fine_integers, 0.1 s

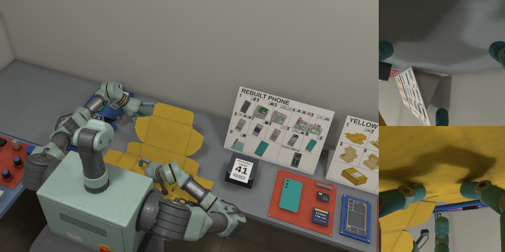R 415 54 828, 31 67 -67, -56 70 45, 46, tips 0 -29 145, 28 16 146, -28 16 146. L 678 146 874, 25 -69 -68, 56 67 -48, 115, tips 0 65 147, 58 -33 147, -57 -33 146. Base. Camera -510 -423 2151, 68 21 -71, 35 -93 6
41550,5441,82764,-6075,24136,8586,4584,0,-2882,14478,2787,1584,14642,-2758,1600,14640,67821,14601,87421,6425,24422,-9127,11547,0,6520,14701,5759,-3321,14661,-5688,-3251,14626,0,0,0

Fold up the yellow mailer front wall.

41710,5568,82630,-6879,24162,8881,5137,0,-3681,14779,2479,1436,14588,-2498,1451,14592,66163,17998,88744,6522,24015,-9329,11122,0,6420,14651,5409,-3121,14711,-5238,-3001,14676,-12,4,2
